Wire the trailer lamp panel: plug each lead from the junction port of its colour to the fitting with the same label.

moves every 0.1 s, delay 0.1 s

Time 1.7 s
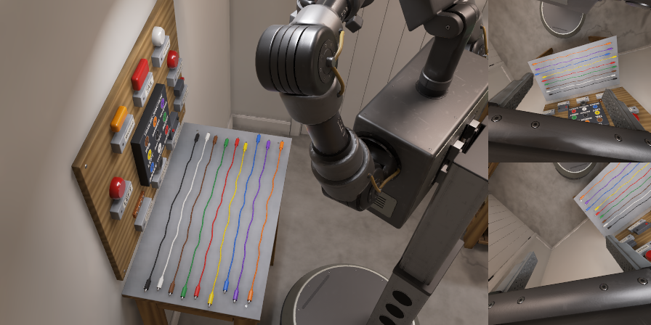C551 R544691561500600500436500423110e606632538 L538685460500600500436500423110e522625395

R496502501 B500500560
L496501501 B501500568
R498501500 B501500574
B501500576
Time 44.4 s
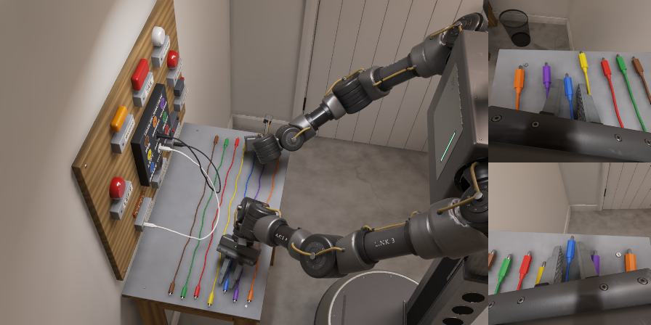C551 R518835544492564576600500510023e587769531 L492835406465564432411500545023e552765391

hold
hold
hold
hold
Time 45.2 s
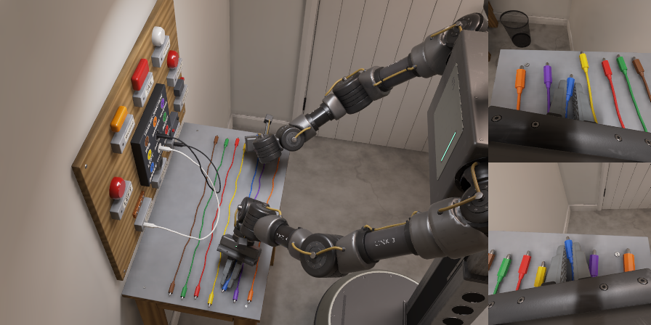C551 R519835544493564576600500510011e588769531 L492835406465564431411500545011e552765391

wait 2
R499492496500498499500 L501493504500502499500
R499484492500496499500 L503483508500505499500
R500480490501493497500 L505479511498510498500
R502484488502490496500 L507482511497515498500
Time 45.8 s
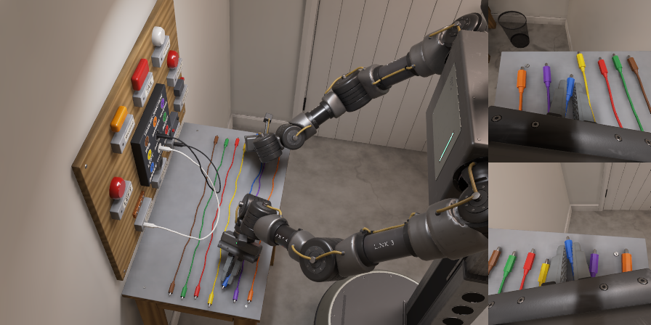C551 R518832543491564576599499512011e588769533 L492832408464564432412501547011e552766389

R502489488502487495500 L507487511496518497500
R501492488502486495500 L506490512496520496500
R500494489502486494500 L505491512496521496500
R500495488502486494500 L506492512496521496500
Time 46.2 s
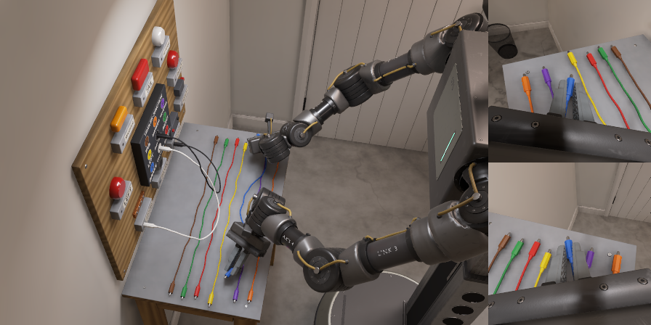C551 R519827538482563575595492529011e589768538 L495826413450563440427507568011e554768384

R500495488502486494500 L506493511497520496500
R500495489501487495500 L506493510497519496500
R500496492501490496500 L505494508497515497500
R500498494501492497500 L504496507498511498500
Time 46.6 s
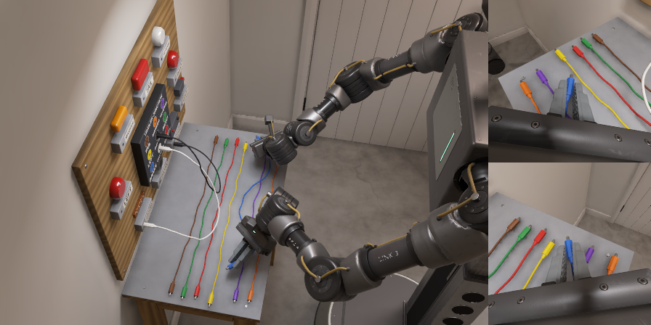C551 R519825534474563573588485545011e590767541 L497823417439563452448514584011e554769379

R500499497 L502498504499506499500
hold
L500500500
hold
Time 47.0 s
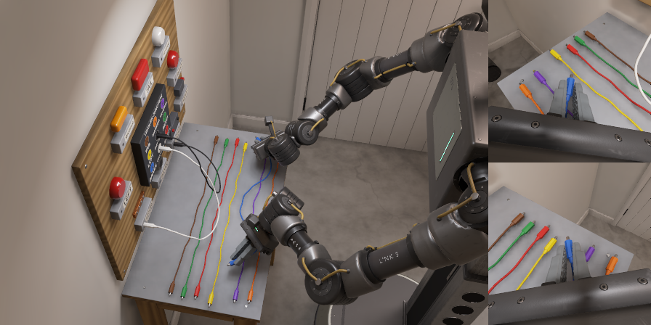C551 R519825532471563572585483550011e590766542 L498823418437563456454515588011e554769377

hold
B504500500
B515500500
B525500500
B527500500
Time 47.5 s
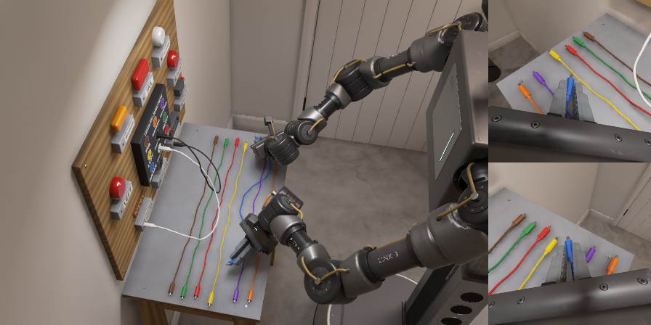C551 R518825533471563572585483549011e588766542 L498822419436563456454515588011e552769377

B517500500
hold
hold
hold
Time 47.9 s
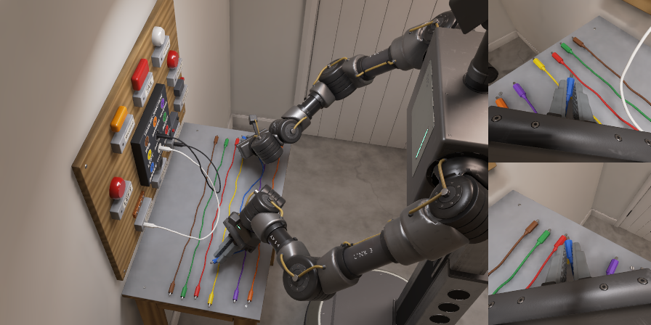C551 R507826535472564572585482549011e581766544 L486824421437564455454516587011e544769379

hold
hold
hold
hold
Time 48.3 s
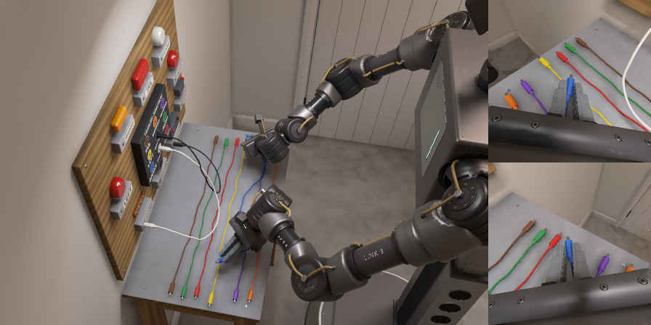C551 R510824534471563572585483549011e581766544 L490822420436563456454515588011e545769379

hold
hold
hold
hold
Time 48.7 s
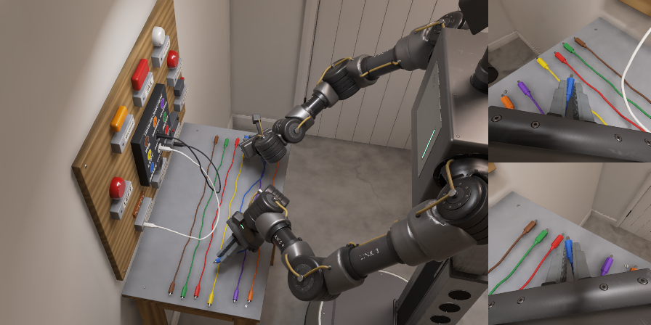C551 R509825534471563572585483549011e581766544 L489823420437563456454515588011e545769379

R497499495499499501500 L494498501504502500500
R498496489499498502500 L490493502508504501500
R499492481498497503500 L485487503513506502500
R498490476497496503500 L483484504517507502500
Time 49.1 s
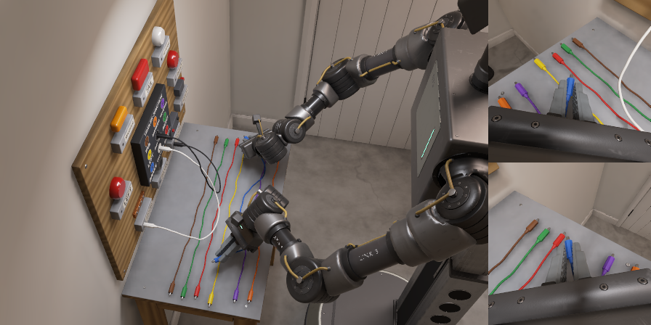C551 R509824533470563571585484551011e581766544 L487821421435565460456511589011e544768376

R497490474497495503500 L480482505519508503500
R496490473497494503500 L478482505520509503500
R496490473496494504500 L478482506520509502500
R496490473496495504500 L479481505520509502500
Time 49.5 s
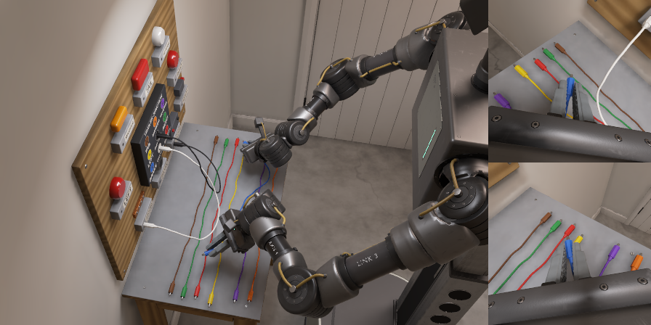C551 R508821523463564567582489556011e579766542 L480815423430569482465488593011e536758365

R497489473496495504500 L480480505520509502500
R497489473497495504500 L480480504520509502500
R496489473497495504500 L479480505520510502500
R496490473497495504500 L479480506520510503500
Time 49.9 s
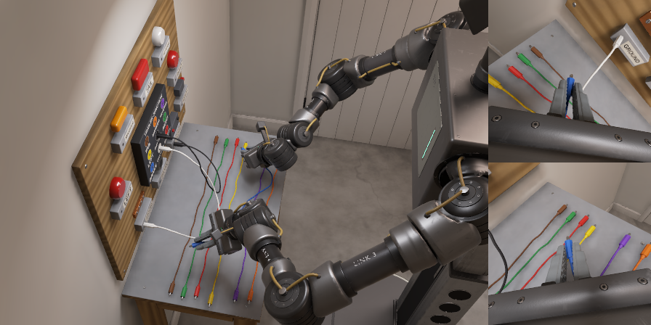C551 R507817514456566561579496561011e577765541 L473809424428569505475467591011e528742352

R496489472496494504500 L479479506520509503500
R496487472496494504500 L480479507520509503500
R495486471496494504500 L480479508520509504500
R494484470496493504500 L481481509520509504500
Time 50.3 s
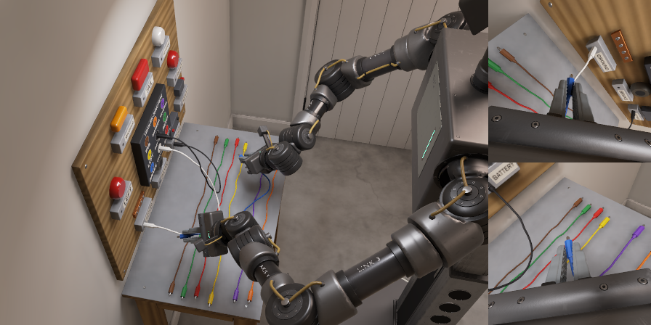C551 R505812503447565554574504568011e574763538 L464801427428561534488441580011e529736342

R492482467495492505500 L482483511520509504500
R490478465495490505500 L483485514520509503500
R487473460494488505500 L486490520520509503500
R484467458493486505500 L490495525518509503500
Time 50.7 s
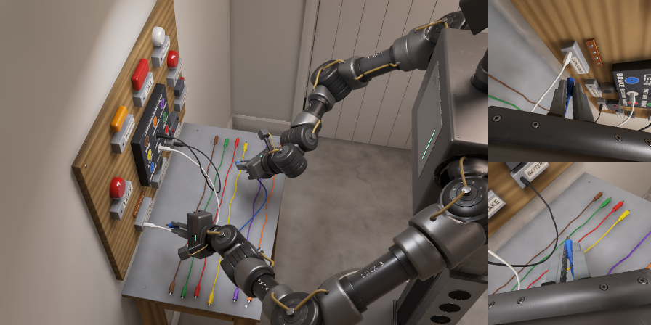C551 R502806490438565544566512574011e570761535 L457794431431546556499422563011e531737339

R480460457493485505500 L497505531514507503500
R476456458493483505500 L503514537510505503500
R474454461493482504500 L511526542504503502500
R471454466494482503500 L515532544500501501500
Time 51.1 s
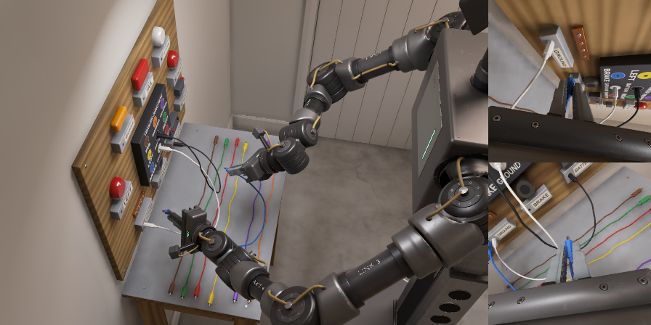C551 R495792474427564525549523584011e567759531 L455795442436531571508411546011e532745347

R466455470494482503500 L515532545497500501500e502521543
R460459474494483504500e500508469 L513529544496499501500e502518545
R451471482495487503500e495502469 L503518539e499511542
R444484490497490502500e487492472 L495508534498499500500
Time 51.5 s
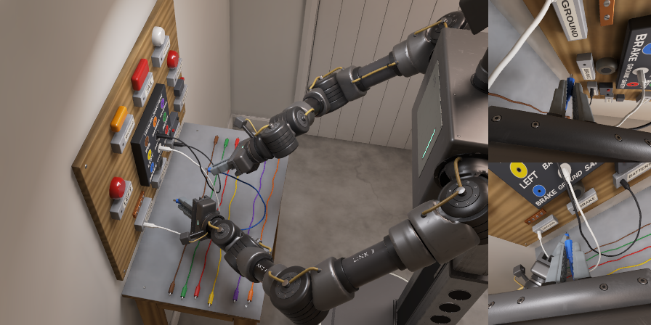C551 R482775462422562503528531591011e567763522 L460806459436531571510412547011e533753363

R442498500e481482482 L485495524
R446507506499498501500e481478488 L482488517499500500500
R456510508 L484487510
R468508508 L488488507
